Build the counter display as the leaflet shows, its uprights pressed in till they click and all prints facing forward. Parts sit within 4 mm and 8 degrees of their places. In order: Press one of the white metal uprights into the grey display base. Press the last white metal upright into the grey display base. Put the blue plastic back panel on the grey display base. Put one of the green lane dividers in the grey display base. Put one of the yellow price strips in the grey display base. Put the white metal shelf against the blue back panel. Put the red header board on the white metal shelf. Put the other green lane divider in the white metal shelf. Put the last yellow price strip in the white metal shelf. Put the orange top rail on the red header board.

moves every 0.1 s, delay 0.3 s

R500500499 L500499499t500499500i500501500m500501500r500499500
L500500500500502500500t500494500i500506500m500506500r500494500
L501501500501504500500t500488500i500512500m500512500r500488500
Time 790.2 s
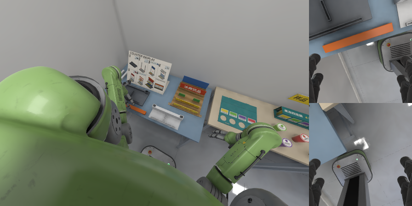C560 R600661275500600501563501422126t518426647i518574647m482574647r482426647e549626224 L445661352501600502571500430126t518574647i518426647m482426647r482574647e460620279

L502501501501508499500t500489500i500512500m500512500r500488500
L503502503501512499500t500491500i500511500m500511500r500489500
L504503504502515499500t500494500i500511500m500511500r500489500
L505504505502518498500t500495500i500511500m500511500r500489500
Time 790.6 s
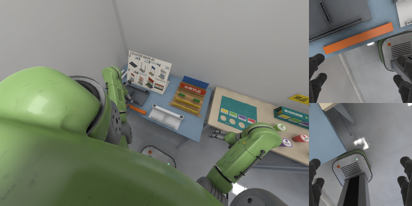C560 R600661275500600501563501422126t518426647i518574647m482574647r482426647e549626224 L445661352502600502568500427114t518565647i518435647m482435647r482565647e460620279

L505504505502519498500t500495500i500511500m500511500r500489500
L505504506503519499500t500493500i500511500m500511500r500489500
L505504506503519499500t500492500i500511500m500511500r500489500
L505504505503519498500t500491500i500512500m500512500r500488500
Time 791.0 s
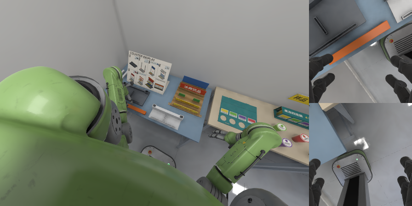C560 R600661275500600501563501422126t518426647i518574647m482574647r482426647e549626224 L447662354505600503549501413092t518556647i518448647m482448647r482552647e460621280

L505504505503519498500t500491500i500512500m500512500r500488500
L505504505503519499500t500491500i500512500m500512500r500488500
L506503506503519499500t500492500i500511500m500511500r500489500
L506503506503519499500t500490500i500506500m500506500r500494500
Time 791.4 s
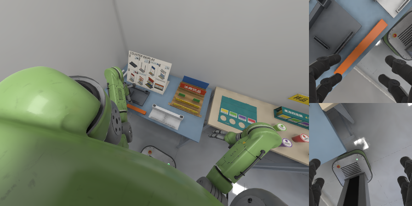C560 R600661275500600501563501422126t518426647i518574647m482574647r482426647e549626224 L449665357508600506523504403069t518547647i518462647m482462647r482538647e460621281

L505503505504519499500t500488500i500505500m500505500r500495500
L505503505504519500500t500488500e500498501
L505503505504519500500t500488497i500520494m500520494r500480494e500498502
L506503506504519499500t500498500i500501500m500501500r500499500e500499503
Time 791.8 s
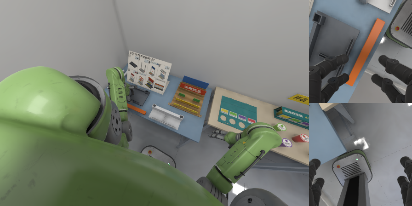C560 R600661275500600501563501422126t518426647i518574647m482574647r482426647e549626224 L452666360511599507494508400047t518535647i518473647m482473647r482527647e460621282

L506504506504519499500t500499500e500500503
L505503506504519500500t500502501
L505503505504519500500
L506503505504519500500i500498500m500498500r500502500
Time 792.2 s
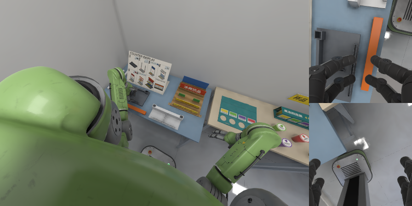C560 R600661275500600501563501423126t518426647i518574647m482574647r482426647e549627224 L455668363514599509467513407027t518524646i518482645m482482645r482518645e460622283

L506503505504518501500
L505502504504518501500
L505502504504519501500
L505502505505519501500
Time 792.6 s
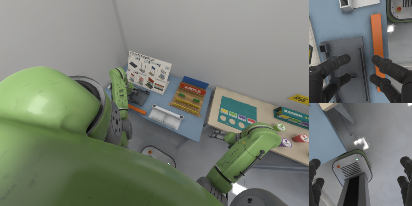C560 R600661275500600501563501422126t518426647i518574647m482574647r482426647e549627223 L457670366517598510442518420034t518525646i518475647m482475647r482525647e460622284

L505503505505519501500
L505503504504519501500
L505503504504519501500
L505502504504518502500
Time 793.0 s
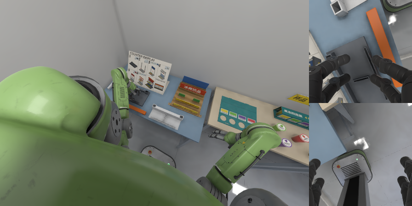C560 R600661275500600501563501422126t518426647i518574647m482574647r482426647e549627223 L459671368518598511422521441035t518525646i518475647m482475647r482525647e460622286

L505502504504518502500
L505502504504519502500
L505502504505519502500
L504502504505519502500
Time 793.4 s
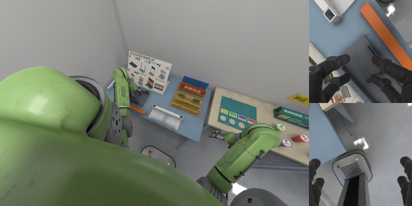C560 R600661275500600501563501422126t518426647i518574647m482574647r482426647e549627223 L462673370519598512409522465035t518525646i518475647m482475647r482525647e460622287

L504502503504519503500
Re500501500 L505502503504518503500e501496502
L505502504504518502500
L505502503504519502500
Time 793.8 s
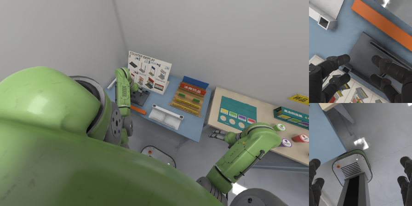C560 R600661275500600501563501422126t518426647i518574647m482574647r482426647e549627223 L464674372519597512402520494035t518525646i518475647m482475647r482525647e460622288

L504502503504519503500
L504502502504518503500
L504501502504518503500
L504501502505519503500
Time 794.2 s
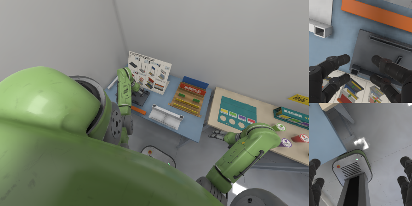C560 R600661275500600501563501422126t518426647i518574647m482574647r482426647e549627223 L466676374519597513404516522035t518525646i518475647m482475647r482525647e460621290

L504501503505519503500
L505502502504519503500
L505502503504518503500
L504502503504518503500
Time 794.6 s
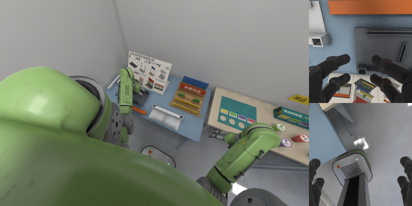C560 R600661275500600501563501422126t518426647i518574647m482574647r482426647e549627223 L468677376518597514413509548035t518525646i518475647m482475647r482525647e461621290

L504501502504519504500
L504501501504519504500
L504501501504518504500
L504501502504518503500
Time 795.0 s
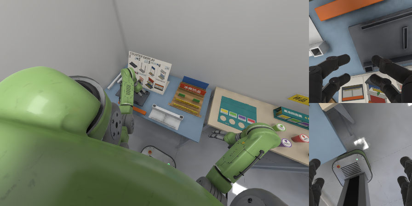C560 R600661275500600501563501422126t518426647i518574647m482574647r482426647e549627223 L470678377517598514429502571035t518525646i518475647m482475647r482525647e461621291

L504501502503518503500
L504501502503519504500
L505501502504519504500
L505501501504518504500
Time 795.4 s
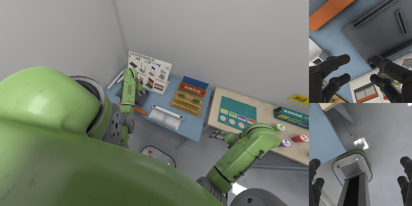C560 R600661275500600501563501422126t518426647i518574647m482574647r482426647e549627223 L471678378516598515451495587035t518525646i518475647m482475647r482525647e462621292

L504501501504518504500
L504500501504519504500
L504501501504519504500
L504501501504518504500
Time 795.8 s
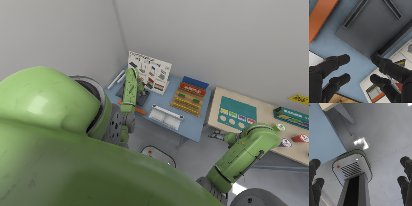C560 R600661275500600501563501422126t518426647i518574647m482574647r482426647e549627223 L473679379514598516477488597035t518525646i518475647m482475647r482525647e463620293

L504501501503518504500
L504500501503518504500
L504500501504519504500
L504501501504519504500
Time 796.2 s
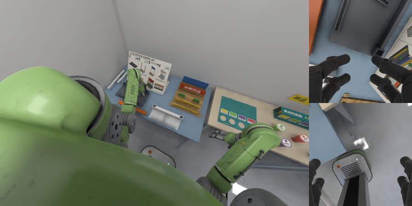C560 R600661275500600501563501422126t518426647i518574647m482574647r482426647e549627223 L475680380513598517506482598035t518525646i518475647m482475647r482525647e463620293

L504500501504518504500
L504500501503518505500
L504501501503518505500
L504501501504518504500
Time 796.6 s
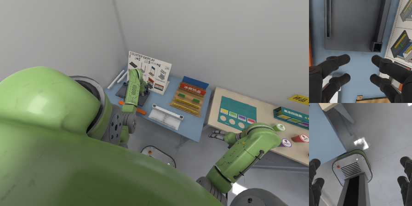C560 R600661275500600501563501422126t518426647i518574647m482574647r482426647e549627223 L477680381512598519534478592035t518525646i518475647m482475647r482525647e464620293

L504501500504519504500
L504500500503519505500
L504500501503518505500
L504500501504518505500
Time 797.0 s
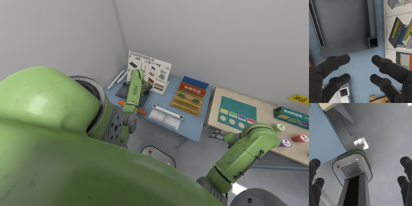C560 R600661275500600501563501422126t518426647i518574647m482574647r482426647e549627223 L479681382510597521558477578035t518525646i518475647m482475647r482525647e464620293

L504500500504518505500
L504500500503518505500
L503500500502514504500
hold
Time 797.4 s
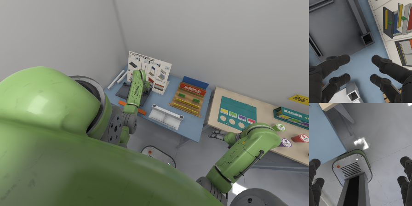C560 R600661275500600501563501422126t518426647i518574647m482574647r482426647e549627223 L481681383509597523579479558035t518525646i518475647m482475647r482525647e465620292

hold
hold
hold
hold
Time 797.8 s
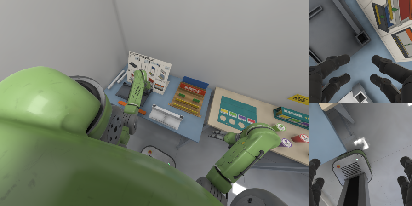C560 R600661275500600501563501422126t518426647i518574647m482574647r482426647e549627223 L482682383508597524588482544035t518525646i518475647m482475647r482525647e465620292

L499499498
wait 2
L500499499501501500500
L502500500502508502500
L503500500502515504500
L504501500503518506500
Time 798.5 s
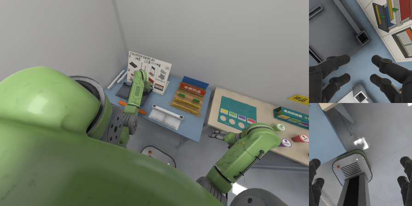C560 R600661275500600501563501422126t518426647i518574647m482574647r482426647e549627223 L481681383508597524588482544035t518525646i518475647m482475647r482525647e465620292

L505500500503518506500
L505500500503518506500
L504500500503518506500
L504500499503518506500
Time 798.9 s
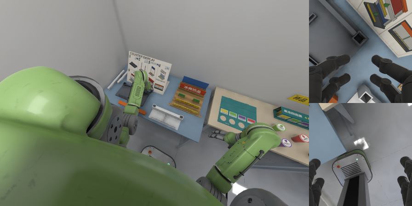C560 R600661275500600501563501422126t518426647i518574647m482574647r482426647e549627223 L483682383507596525595485528035t518525646i518475647m482475647r482525647e465620291

L504500499503518506500
L504500500503518506500
L504500500503518507500
L504500500503518507500
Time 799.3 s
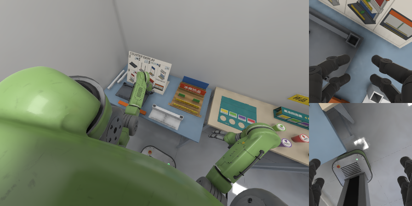C560 R600661275500600501563501422126t518426647i518574647m482574647r482426647e549627223 L485682384506596527600494501035t518525646i518475647m482475647r482525647e466620291

L504500500503518506500
L504500500503518506500
L504500499503518506500
L504500499503518506500
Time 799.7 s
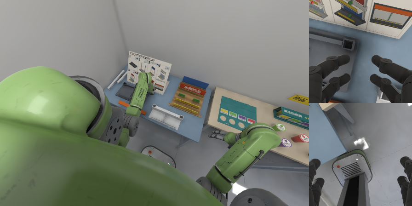C560 R600661275500600501563501422126t518426647i518574647m482574647r482426647e549627223 L486682384504595530597504474035t518525646i518475647m482475647r482525647e467620290

L504500500503518506500
L504500500503518506500
L504500499502517506500
L504500499502516506500
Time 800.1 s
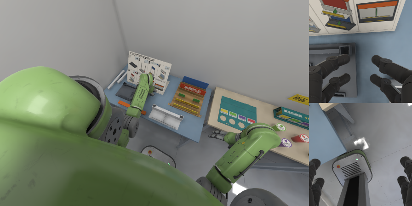C560 R600661275500600501563501422126t518426647i518574647m482574647r482426647e549627223 L488683384504594533585514450035t518525646i518475647m482475647r482525647e467620289

L503500500502515505500
L502500500502511504500
L501500499502507503500
L500500499501503501500
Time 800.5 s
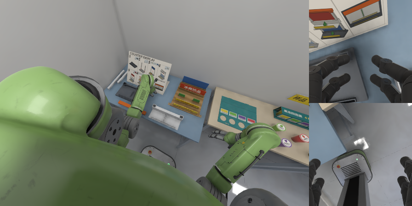C560 R600661275500600501563501422126t518426647i518574647m482574647r482426647e549627223 L490683385504593535568523431035t518525646i518475647m482475647r482525647e467620288

hold
hold
hold
B502501503
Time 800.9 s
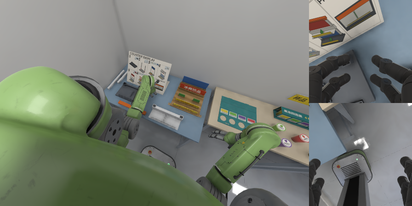C560 R600661275500600501563501422126t518426647i518574647m482574647r482426647e549627223 L491683385504593537559528424035t518525646i518475647m482475647r482525647e467620288

B509506511
B520512522
B530519534
B538525544
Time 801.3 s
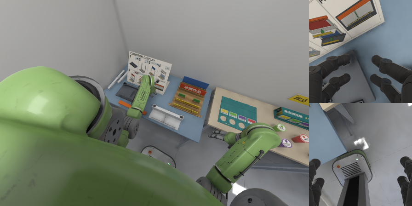C560 R600661275500600502563501422126t518426647i518574647m482574647r482426647e549627224 L491683385504593537559528424035t518525646i518475647m482475647r482525647e467620288

B545530552
B550533558
B553536562
B553536563
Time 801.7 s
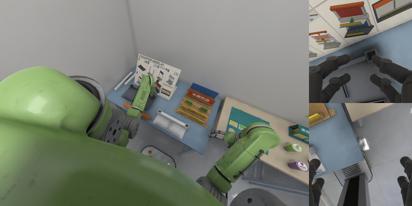C560 R599662276500600502563501422126t518426647i518574647m482574647r482426647e548628222 L490683386504593537559528424035t518525646i518475647m482475647r482525647e467620288

B552535561
B549533557
L499498498 B544530551
B537524544
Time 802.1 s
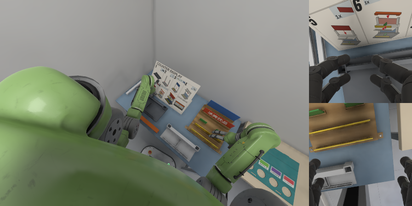C560 R599662275500600501563501422126t518426647i518574647m482574647r482426647e548627218 L490683385504593537559527424035t518525646i518475647m482475647r482525647e468620284

B529518534
B519512523
R501499495 B509506510
hold
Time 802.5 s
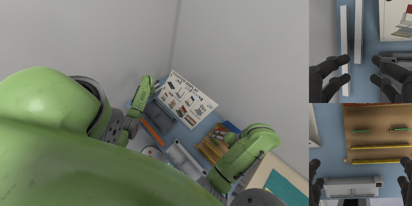C560 R599661274500600501563500422126t518426647i518574647m482574647r482426647e549627218 L491684384505593536559527424035t518525646i518475647m482475647r482525647e468620284

hold
hold
hold
hold
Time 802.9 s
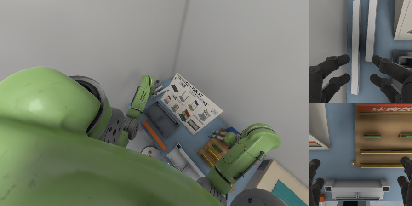C560 R600661274500600501563501422126t518426647i518574647m482574647r482426647e549627222 L491683384505593537559527424035t518525646i518475647m482475647r482525647e467620286

hold
hold
hold
hold
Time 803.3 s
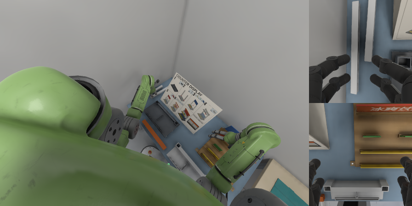C560 R600661275500600501563501422126t518426647i518574647m482574647r482426647e549627224 L491683385504593537559528424035t518525646i518475647m482475647r482525647e467620288

hold
hold
hold
hold
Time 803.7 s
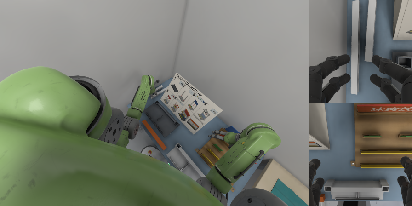C560 R600661275500600501563501422126t518426647i518574647m482574647r482426647e549627224 L491683385504593537559527424035t518525646i518475647m482475647r482525647e467620288

hold
hold
hold
L501499500498500501500
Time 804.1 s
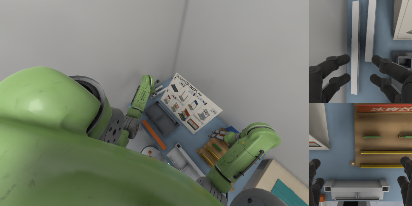C560 R600661275500600501563501422126t518426647i518574647m482574647r482426647e549627223 L491683385504593537559527424035t518525646i518475647m482475647r482525647e467620288

L502501502496501502500
L502505503492502504500
L502510503489502506500
L503511504486502506500
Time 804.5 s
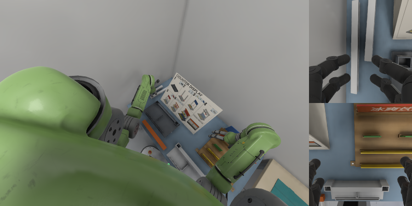C560 R600661275500600502563501422126t518426647i518574647m482574647r482426647e549627224 L491683385503594535558527423035t518525646i518475647m482475647r482525647e467620289

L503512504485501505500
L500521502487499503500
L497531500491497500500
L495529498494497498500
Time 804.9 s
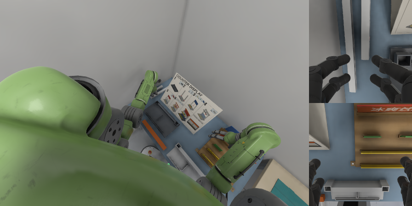C560 R600661275500600501563501422126t518426647i518574647m482574647r482426647e549627223 L492688387497598519554517418035t518525646i518475647m482475647r482525647e471617300

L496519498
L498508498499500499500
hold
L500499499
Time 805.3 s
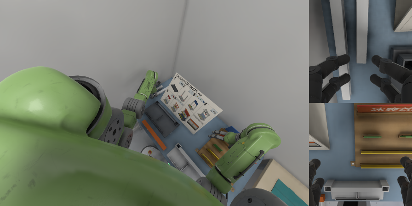C560 R599661275500600501563501422126t518426647i518574647m482574647r482426647e549627223 L491699386496600505557507418035t518525646i518475647m482475647r482525647e473616310

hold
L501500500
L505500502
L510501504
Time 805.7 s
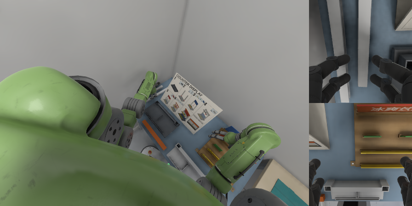C560 R600661275500600501563501422126t518426647i518574647m482574647r482426647e549627223 L491700386497600505557506418035t518525646i518475647m482475647r482525647e473617312

L516503507
L519506509
L515512507
L508517504
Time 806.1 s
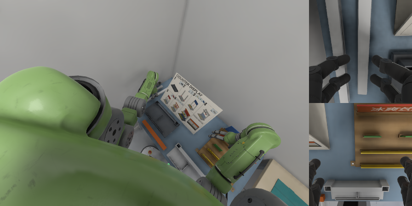C560 R600661275500600501563501422126t518426647i518574647m482574647r482426647e549627223 L494701388497600505557506418035t518525646i518475647m482475647r482525647e474616313

L502517500
L500512499501499500500
L499506499
hold
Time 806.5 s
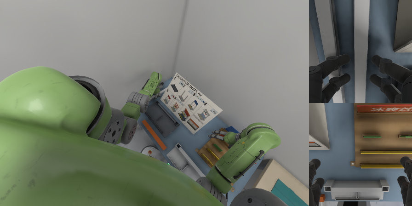C560 R599661275500600501563501422126t518426647i518574647m482574647r482426647e548627223 L499707390496600505557506418035t518525646i518475647m482475647r482525647e478616319

hold
hold
L499496499
L499491499m500498501
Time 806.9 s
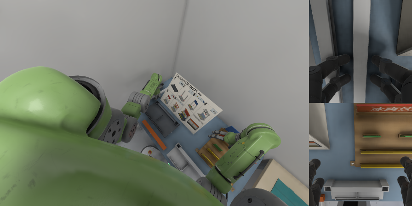C560 R599661275500600502563501422126t518426647i518574647m482574647r482426647e549627223 L499709391496600505557507418035t518525646i518475647m482476646r482525647e479617320

L499484499m500499500
L500479499
L500481499
L500486499
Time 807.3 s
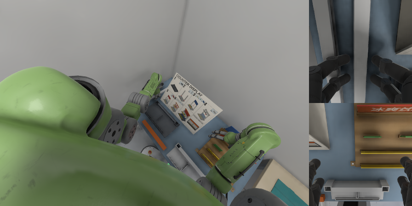C560 R599661275500600501563501422126t518426647i518574647m482574647r482426647e549627223 L499707390496600505557507418035t518525646i518475647m482475647r482525647e478617319

L500492499
hold
hold
L496501497
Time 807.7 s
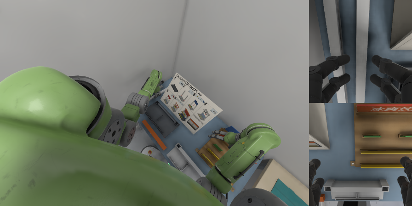C560 R599661275500600501563501422126t518426647i518574647m482574647r482426647e549627223 L499700391496600506557507418035t518525646i518475647m482475647r482525647e478615317

L492502493
L488505490
L487509489499501499500
L490515492
L496517497500500500500
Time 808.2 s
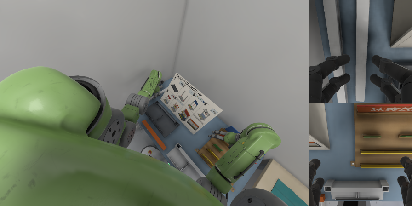C560 R599661275500600501563501422126t518426647i518574647m482574647r482426647e549627223 L498701389496600505557506418035t518525646i518475647m482475646r482525647e477616316

L499515499
L500511499
L500506499
hold
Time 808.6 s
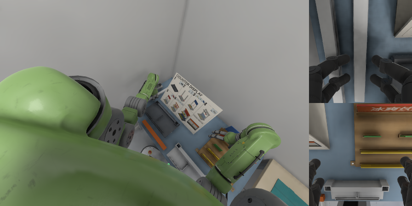C560 R600661275500600501563501422126t518426647i518574647m482574647r482426647e549627223 L494707387497600504557505418035t518525646i518475647m482475646r482525647e475618314

hold
hold
Lt500497500i500503500m500501501r500497500
Lt500495500i500505500m500504501r500495500
